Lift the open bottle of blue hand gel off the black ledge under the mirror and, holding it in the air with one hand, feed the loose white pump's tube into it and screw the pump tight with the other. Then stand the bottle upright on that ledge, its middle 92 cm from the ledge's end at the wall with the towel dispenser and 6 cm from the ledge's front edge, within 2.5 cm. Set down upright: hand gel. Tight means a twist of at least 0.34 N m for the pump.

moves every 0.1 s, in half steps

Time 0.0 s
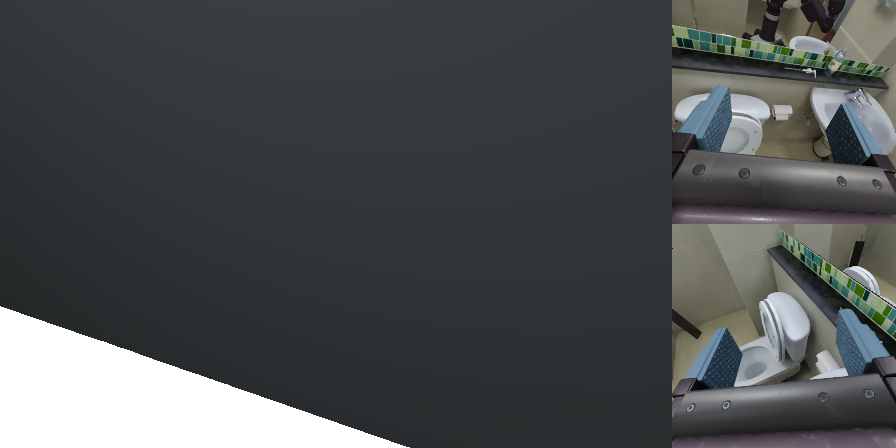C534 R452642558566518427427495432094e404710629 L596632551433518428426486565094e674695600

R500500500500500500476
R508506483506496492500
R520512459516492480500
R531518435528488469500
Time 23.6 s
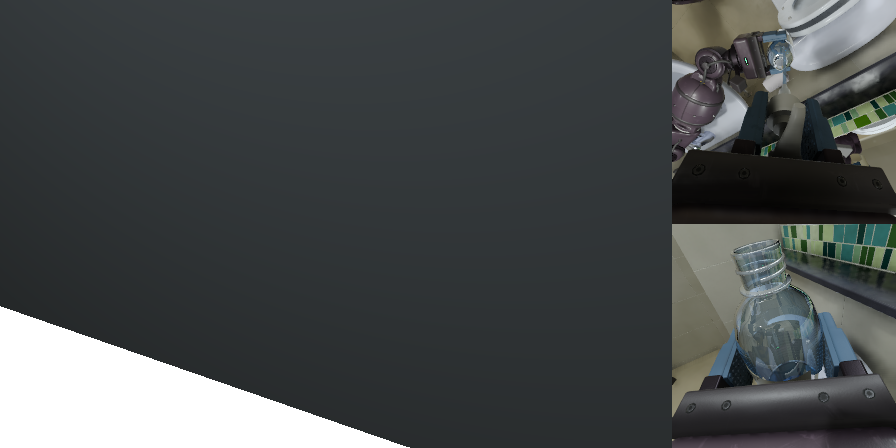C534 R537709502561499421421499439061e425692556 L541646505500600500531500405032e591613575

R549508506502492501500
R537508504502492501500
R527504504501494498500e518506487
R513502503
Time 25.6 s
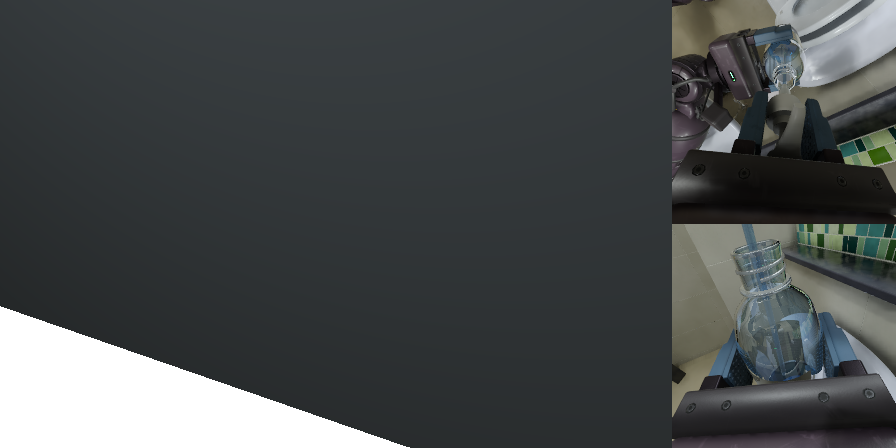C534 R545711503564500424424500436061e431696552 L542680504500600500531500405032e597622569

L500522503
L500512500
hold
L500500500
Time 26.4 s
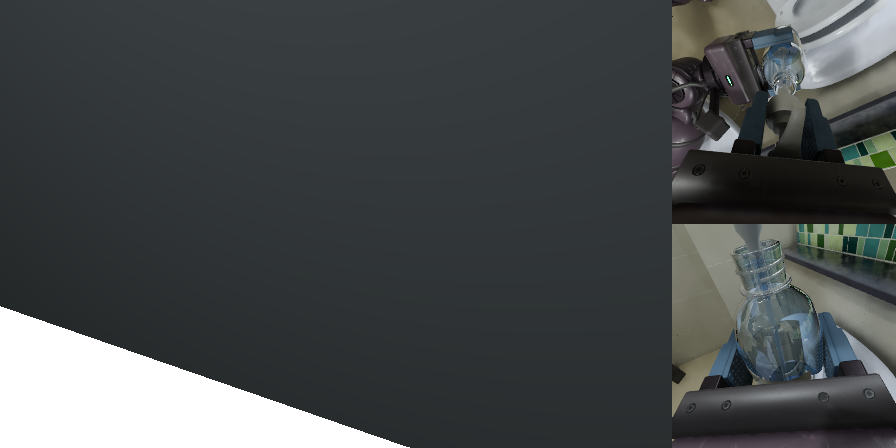C534 R545710503564500424424500436061e430696552 L542683504500600500531500405032e597623569

L497510500
L500510500
L500510500
L500512500
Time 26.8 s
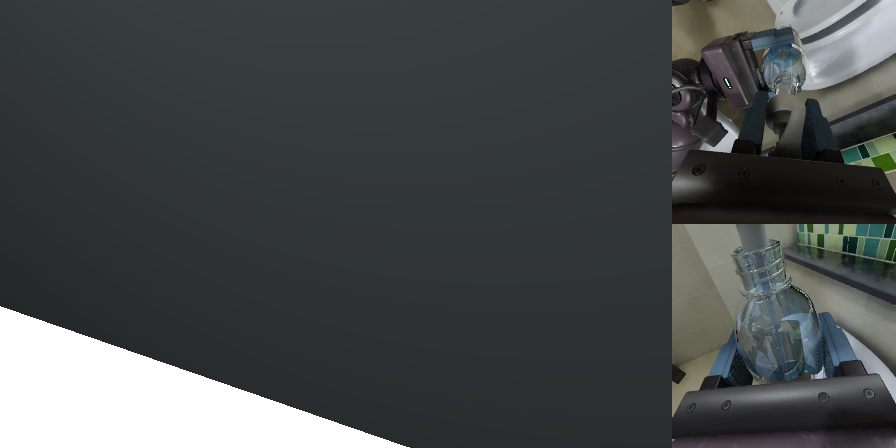C534 R545711503564500424424500436061e431696552 L542685504500600500531500405032e597624568

L500512500
L500512500
L500510500
L500510500
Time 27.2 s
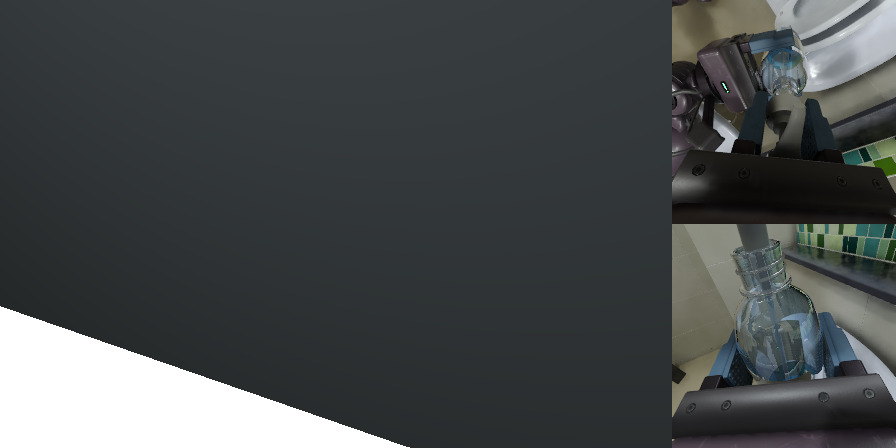C534 R545711503564500424424500436061e431696552 L542688504500600500531500405032e597625568

L500510500
L499512502
L499512502
L500510500e508510499
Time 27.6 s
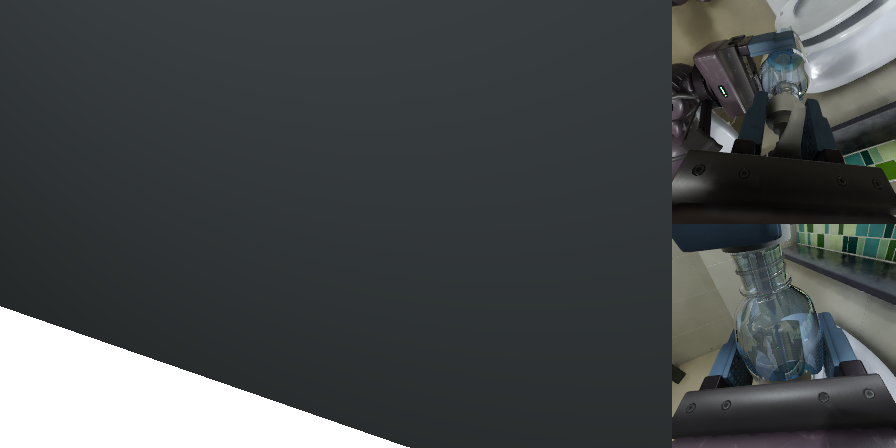C534 R545710503564500424424500436061e431696552 L542691504500600500531500405032e597627567

L500510500499500502500
L502512501
R500500500 L500500500
hold
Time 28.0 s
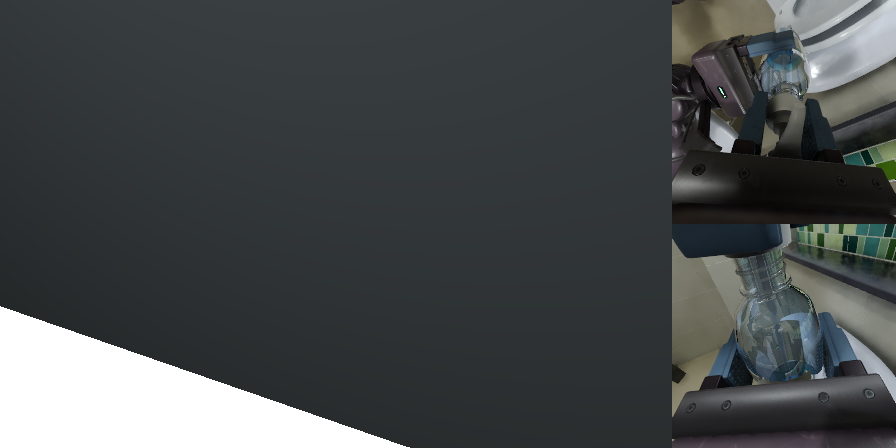C534 R545711503564500424424500436061e431696552 L542691504500600500531500405032e598628567

L500498500
hold
hold
hold
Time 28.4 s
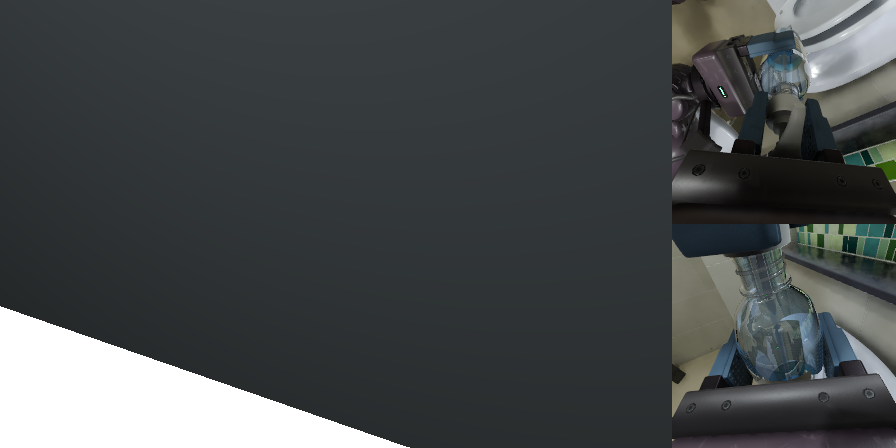C534 R545711503564500424424500436061e431696552 L542691504500600500531500405032e598628567

hold
hold
L500502500
L501502498
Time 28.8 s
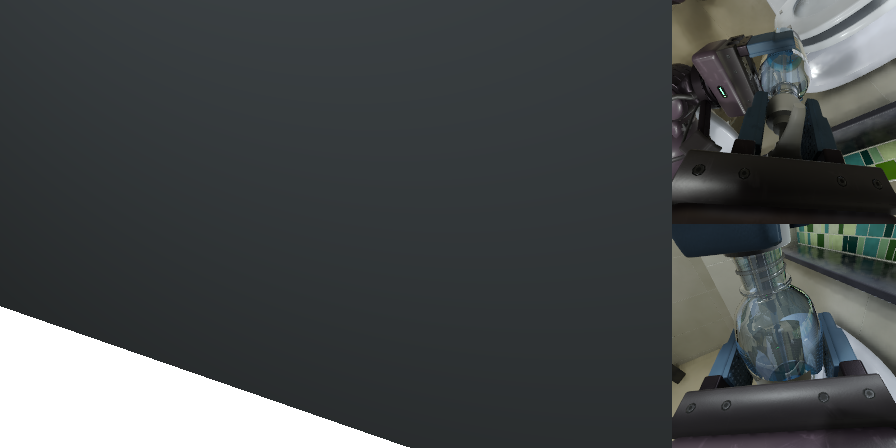C534 R545711503564500424424500436061e431696552 L542691504500600500531500405032e598628567

hold
R500498500 L501500498
L500502500
L499506502
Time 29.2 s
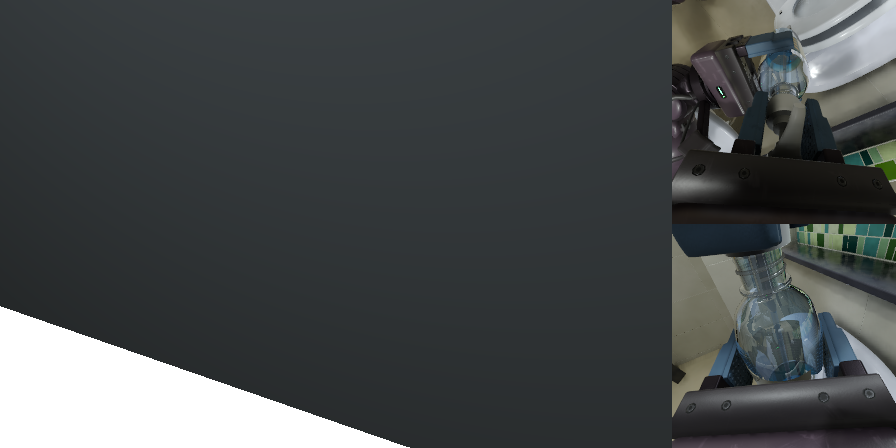C534 R545711503564500424424500436061e431696552 L542691503500600500531500405032e598628567

L499510502
R500498500 L500500500
hold
R500498500
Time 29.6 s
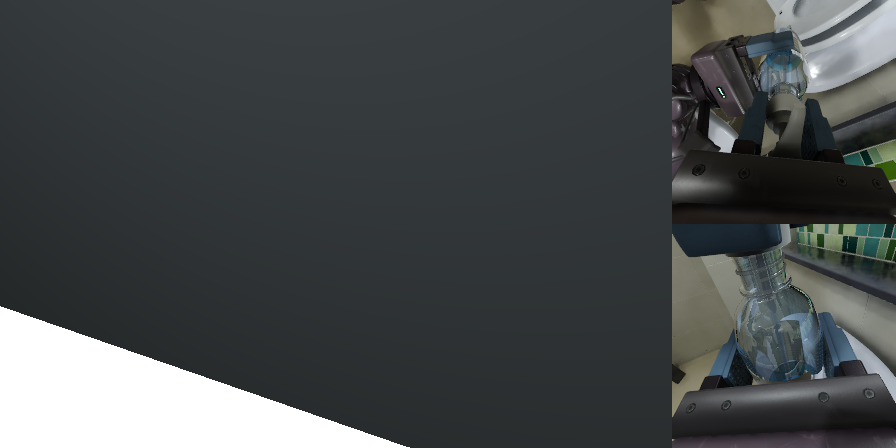C534 R545711503564500424424500436061e430696552 L542691503500600500531500405032e598628567

hold
hold
hold
hold
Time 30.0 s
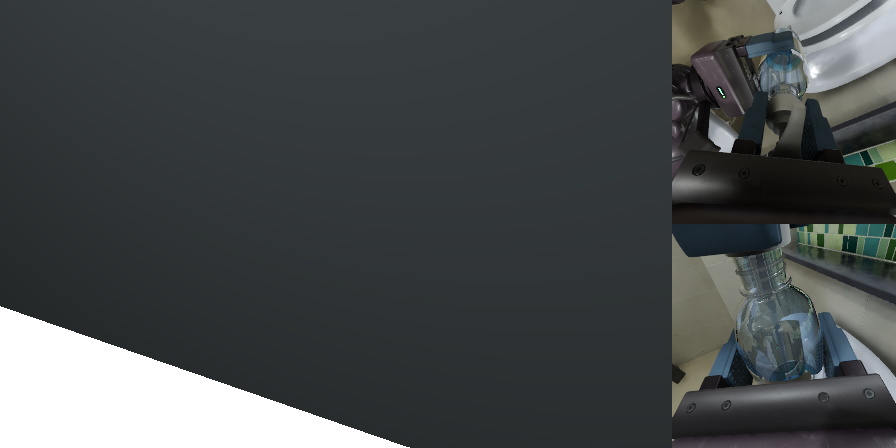C534 R545711503564500424424500436061e431696552 L542691503500600500531500405032e598628567

hold
L499500502
L497502503
hold
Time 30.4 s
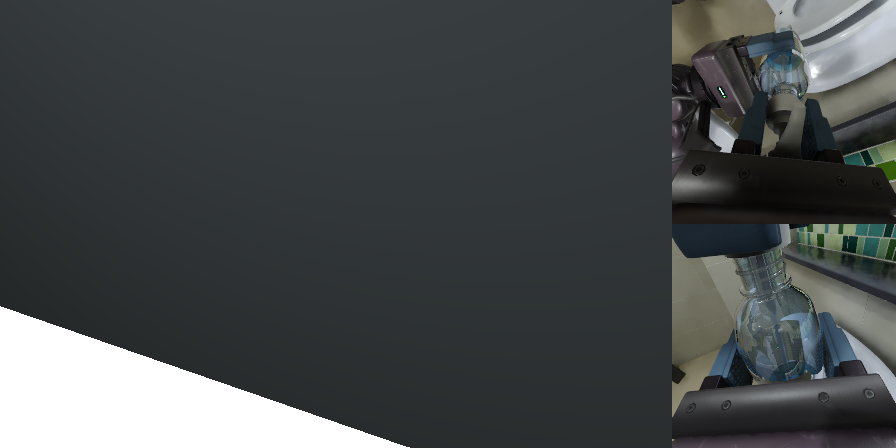C534 R545711503564500424424500436061e430696552 L542691504500600500531500405032e598628567

L497500500
L498500499e501510496
L500500497e504510495
hold
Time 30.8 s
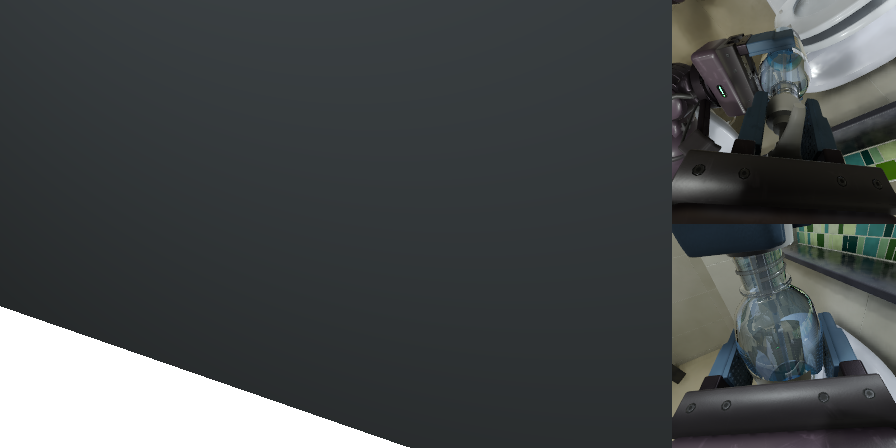C534 R545711503564500424424500436061e431696552 L542691503500600500531500405032e598629566

L503502500
L504500501
L503500503
L502502504
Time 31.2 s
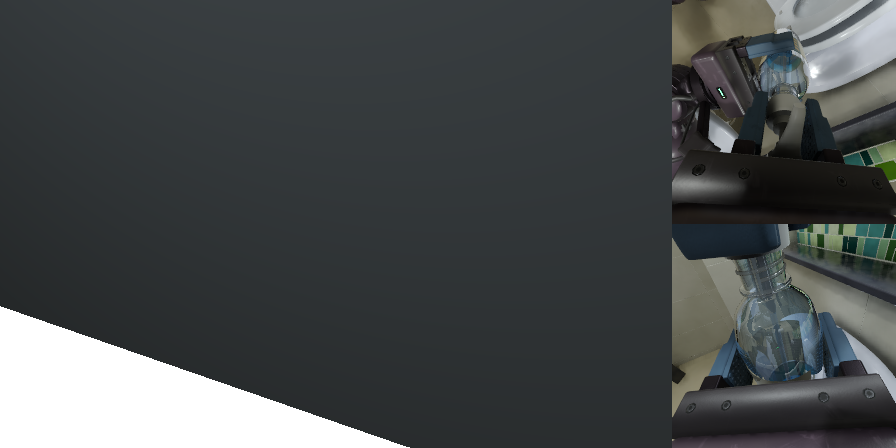C534 R545711503564500424424500436061e430696552 L542691504500600500531500405032e599629566

hold
L497498503
L496498502
L494500501
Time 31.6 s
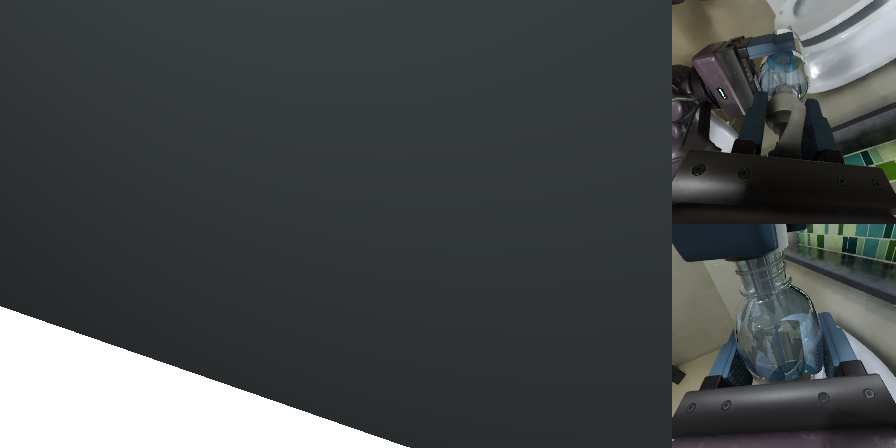C534 R545711503564499424424500436061e430697552 L542692504500600500531500405032e599628566

L497502497
L500502497
L500504500
L500508500
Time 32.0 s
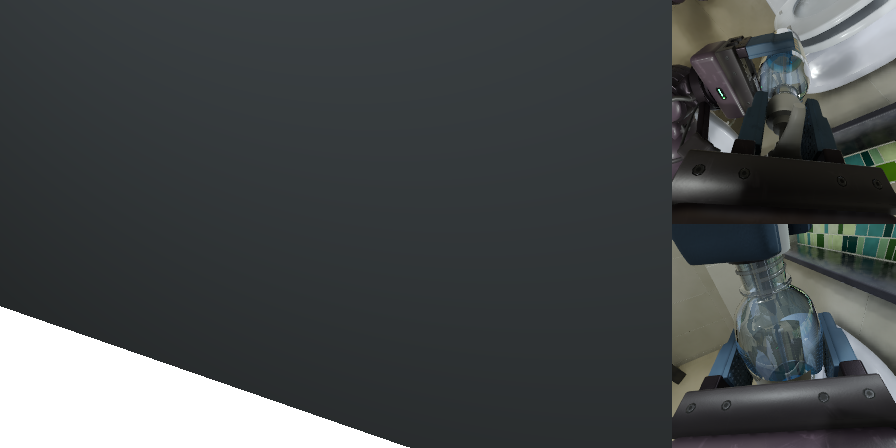C534 R545711503564500424424500436061e430697552 L542692504500600500531500405032e599629566

L500512500
L500514500
L499512502
L499512502
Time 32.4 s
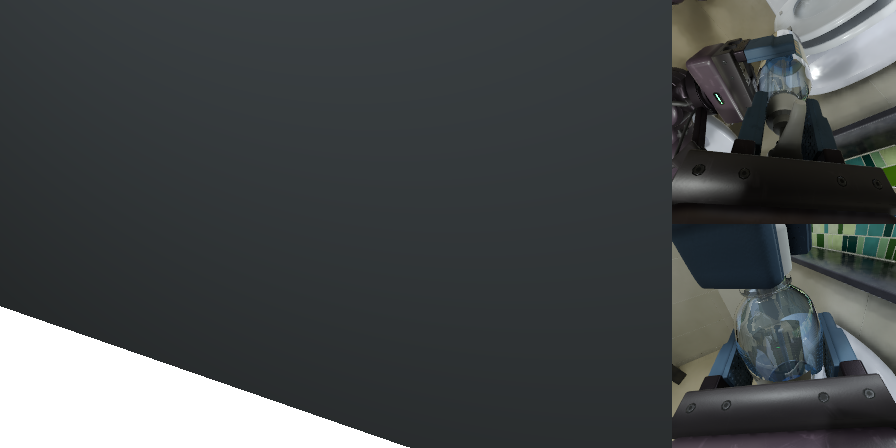C534 R545711503564500424424501436061e430697552 L542695504500600500531500405032e599630566

R500498500500500500500 L500498500
hold
hold
hold
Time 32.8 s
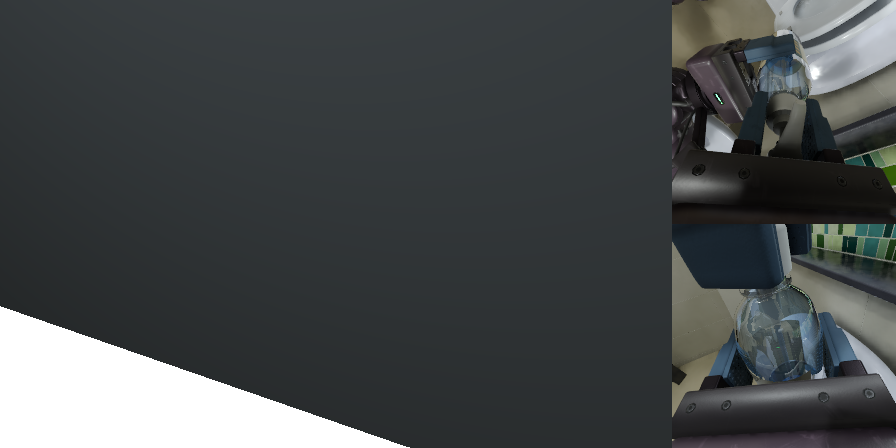C534 R545711503564499424424501436061e430697552 L542694504500600500531500405032e599630566

hold
hold
L499500502500544500500
L499500502500590500500
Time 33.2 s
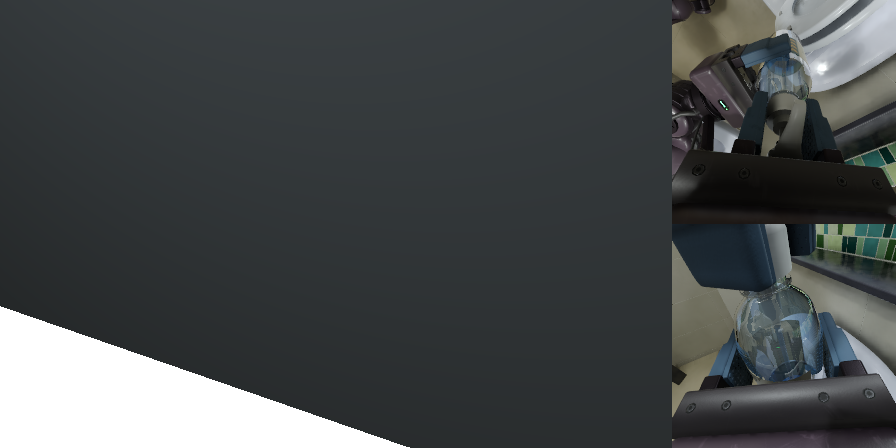C534 R545711503564499423423501436061e430697552 L542694504500600500509500400032e599631566

L500502500500604500500
L498502499500604500500
L498502499500606500500
L498500499502606501500
